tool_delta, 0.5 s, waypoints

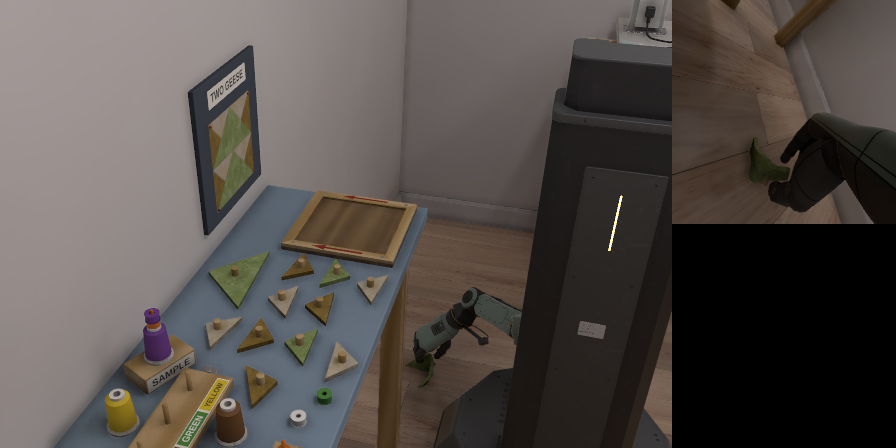R 278 1533 1735, -4 94 35, -95 7 -30, 20, tips 20 29 149, 20 83 150, 8 53 89, -13 48 80. Base. Camera 1603, 0 52 86, 100 1 0

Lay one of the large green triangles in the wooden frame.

R500500500500500500488t500508500i501490500m500500500r500500500 B500500500
